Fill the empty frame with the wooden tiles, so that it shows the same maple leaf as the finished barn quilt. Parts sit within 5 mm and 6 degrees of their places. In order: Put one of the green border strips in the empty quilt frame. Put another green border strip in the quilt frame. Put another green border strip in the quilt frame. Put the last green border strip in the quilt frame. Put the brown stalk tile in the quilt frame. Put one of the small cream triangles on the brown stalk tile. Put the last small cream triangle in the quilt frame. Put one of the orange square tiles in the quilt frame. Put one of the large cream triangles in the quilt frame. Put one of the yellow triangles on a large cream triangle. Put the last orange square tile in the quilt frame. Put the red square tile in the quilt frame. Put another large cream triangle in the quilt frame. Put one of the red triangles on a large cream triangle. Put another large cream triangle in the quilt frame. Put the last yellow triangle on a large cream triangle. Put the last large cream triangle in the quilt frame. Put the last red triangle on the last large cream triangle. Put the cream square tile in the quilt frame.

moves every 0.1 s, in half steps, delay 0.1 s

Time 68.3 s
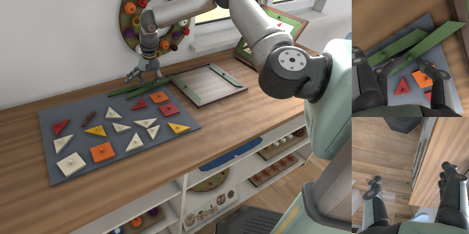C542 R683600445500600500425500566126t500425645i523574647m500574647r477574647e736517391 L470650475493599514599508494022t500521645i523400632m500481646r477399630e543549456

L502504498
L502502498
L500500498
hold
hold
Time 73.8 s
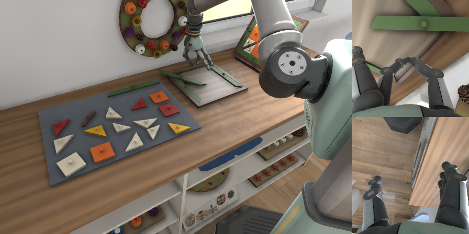C542 R683600444500600500425500566126t500425645i523574647m500574647r477574647e736517391 L522643511501600499411501545000t500508645i523403634m500494646r477402633e564535455

Lt500497498i500504503r500505504
Li500502502m500504498r500504503
L499496496500504500500t500501499i500499499m500500499r500501500
L495494491500510502500t500508500i500494495m500493500r500494495
L486492482498524502500t500513500i500492494m500487500r500490492
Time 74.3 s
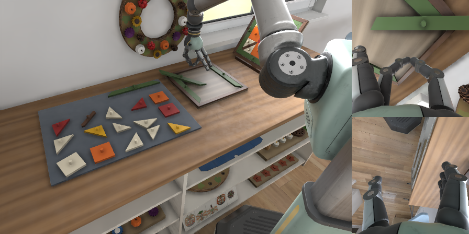C542 R683600445500600500425500567126t500425645i523574647m500574647r477574647e736517391 L522643511500600498412501547000t500509644i523406636m500493646r477408638e564535455

L479490473498538504500i500492493m500487501r500490492
L472490466498548504500m500491501
L469492462495554505500
L471498462495554505500i500496497m500499500
L474504466497550506500
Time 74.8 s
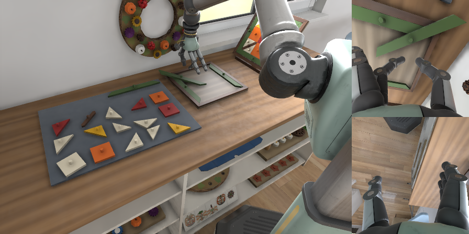C542 R683600444500600500425500566126t500425645i523574647m500574647r477574647e736517391 L515642503496600496437501578022t500521644i523400632m500481647r477398629e567536456

L477508473499540506500i500497497
L483510478499530504500i500499499
L492508485500516502500
L497504494500506502500
L499502496500502500500
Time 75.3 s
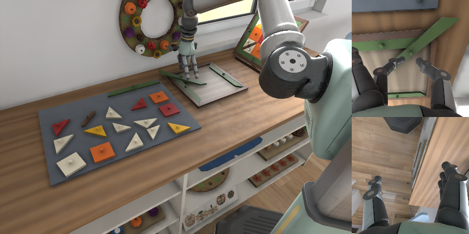C542 R683600445500600500425500566126t500425645i523574647m500574647r477574647e735517391 L510644498491600496462500592023t500521644i523397629m500481647r477397629e572540458

hold
L500498498500500500500
hold
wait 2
L500506498
L499518496502500498500
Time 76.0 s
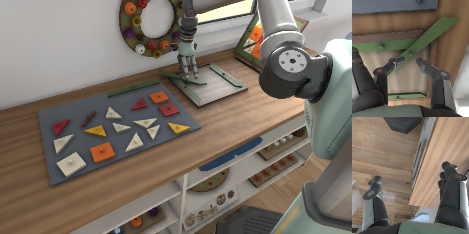C542 R683600445500600500425500566126t500425645i523574647m500574647r477574647e736517391 L510644498491600496462500593023t500521644i523397629m500481647r477397629e572541458

L499524496502500496500
L497526496
L498520498
L500512498
L500502498
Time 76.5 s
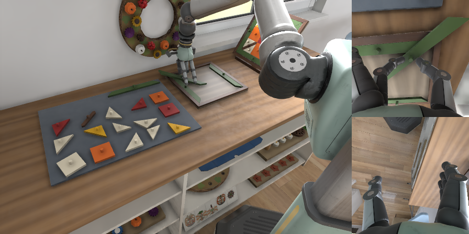C542 R683600445500600500425500566126t500425645i523574647m500574647r477574647e736517391 L509651498493600497462500593023t500521644i523397629m500481647r477397629e570544460

L501500496
hold
hold
hold
hold
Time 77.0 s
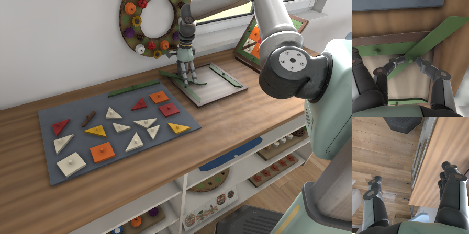C542 R683600445500600500425500566126t500425645i523574647m500574647r477574647e736517391 L509651498493600497462500593022t500521644i523397629m500481646r477397629e570545460

hold
L498498498t500498500m500503500
Lt500496500m500504500
Lm500505500
Lt500496500m500504500
Lt500496500m500504500
Lt500496500m500504500
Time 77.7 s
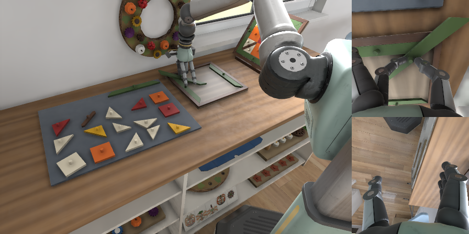C542 R683600444500600500425500566126t500425645i523574647m500574647r477574647e736517391 L509651498493600497462500593015t500518644i523397629m500485646r477397629e569545460

Lt500496500m500504500
Lt500501500m500504500
Lt500499500m500501500
L500500498t500497499i500502502m500506498r500502502
Lt500492497i500506505m500510495r500506505
Lt500491497m500512495
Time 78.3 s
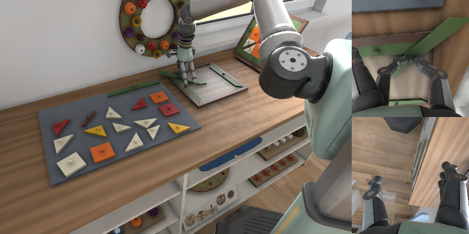C542 R683600444500600500425500566126t500425645i523574647m500574647r477574647e736517391 L509651498493600497462500593009t500515645i523398629m500489646r477398630e569545460

Li500506505r500506505
Li500506505m500512495r500506505
L500496498i500506505r500506505
L500488498i500507505r500507505
L500478498
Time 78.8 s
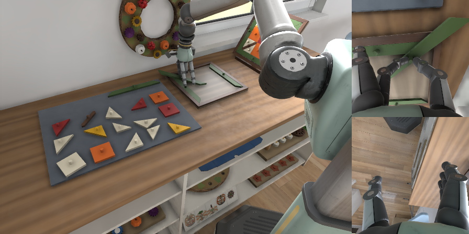C542 R683601445500600500425500566126t500425645i523574647m500574647r477574647e736517391 L509651498493600497462500593007t500514644i523406637m500489646r477407637e569545460

L504464501500496500500
L511456507500486498500i500504502r500504502
L524462521502468498500i500504503r500504503
L534476533502450496500i500505503r500505503
L543490544503438494500
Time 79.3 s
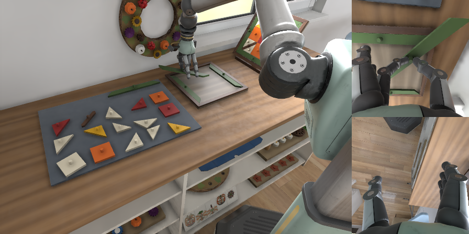C542 R683600444500600500425500566126t500425645i523574647m500574647r477574647e735517391 L512643501494600497447500585007t500514644i523413641m500489646r477413641e569539457

L546498548503430494500i500500499r500500499
L545508546504432497500i500500499r500500499
L541514541504438497500i500501501r500501500
L532520530504452499500i500505502r500505502e500524512
L524522521502466498500r500506503e510534517
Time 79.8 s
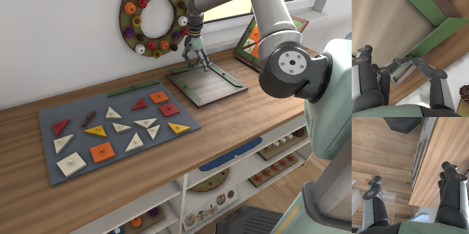C542 R683601445500600500425500566126t500425645i523574647m500574647r477574647e736517391 L522645513499600498411500545007t500514644i523415642m500489646r477416642e564537456

L515518510502480498500i500501500e508526513
L508512503502490500500i500503501e505518509
L502504498e501512506
hold
hold
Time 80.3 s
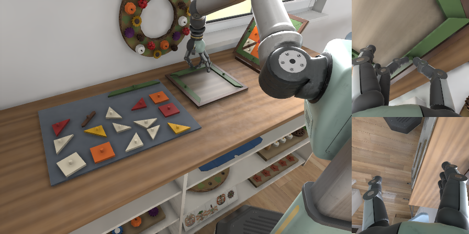C542 R683600445500600500425500566126t500425645i523574647m500574647r477574647e736517391 L526649516500600500404500528007t500514644i523421645m500489646r477422645e567542459

hold
hold
L498498502500498500500
L495498505e493516507
L493500507e493522509
L493500509e491520507
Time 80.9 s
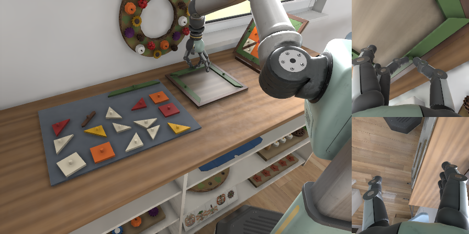C542 R683600444500600500425500566126t500425645i523574647m500574647r477574647e736517391 L525649517500600500404500527007t500514644i523422645m500489646r477422645e566544459

L493502505e489516505
L498502504
L500506500500498500500
L500508498
L500508498
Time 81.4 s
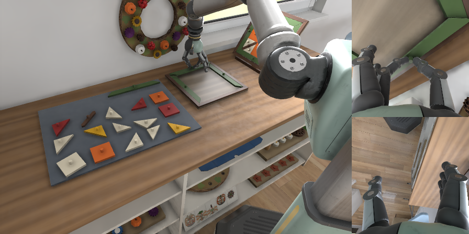C542 R683600445500600500425500566126t500425645i523574647m500574647r477574647e736517391 L524651519500600500404500527007t500514644i523422645m500489646r477422645e564547460

L500504500t500494498m500509497
L500502500t500498499m500503499
L498504502t500501500m500499500
L500506502
L500508500t500502500
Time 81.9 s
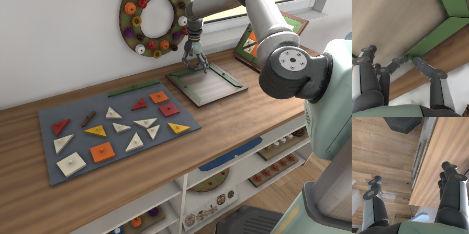C542 R683600444500600500425500566126t500425645i523574647m500574647r477574647e735517391 L523653520500600500404500526009t500514644i523422645m500487647r477422645e563548461

Lt500503500m500501499
Lt500505501m500499499
L500498498t500508501i500492496m500494500r500492496
L500496498t500509501i500484491m500493500r500485491
L500494498t500509501i500483491m500495500r500484491
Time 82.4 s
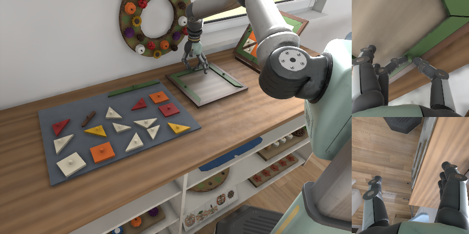C542 R683601445500600500425500566126t500425645i523574647m500574647r477574647e735517391 L523654520500600500404500526016t500517644i523419644m500484646r477419644e563549461

Lt500507501i500484490m500498500r500485490
Lt500501500i500489492r500488491
L501498496t500498500i500493494
L501496496t500497500r500495496
L500488498r500497498
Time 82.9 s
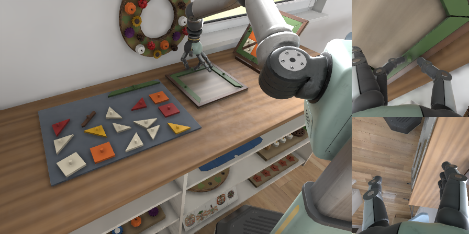C542 R683600445500600500425500566126t500425645i523574647m500574647r477574647e735517391 L523653520500600500404500526025t500524645i523400632m500480646r477400631e563549461

L500476498i500497497
L495464493t500499500
L484458486
L455464470i500496496r500499499
L429478453500502500500
